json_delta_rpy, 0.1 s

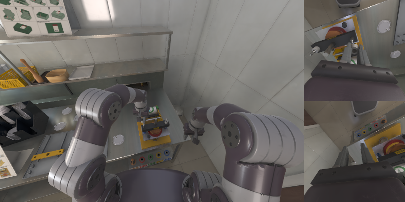R 315 -225 291, -1 1 -100, 9 100 0, 38. L 430 66 311, 2 1 -100, 24 97 2, 21. Base. Camera 24 -1 883, 72 0 -69, 0 -100 0

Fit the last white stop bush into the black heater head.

{"left": {"position": {"x": 0.2, "y": -2.0, "z": -0.2}, "rotation": {"roll": -0.1, "pitch": 0.1, "yaw": -0.1}, "grip": 0.00}}
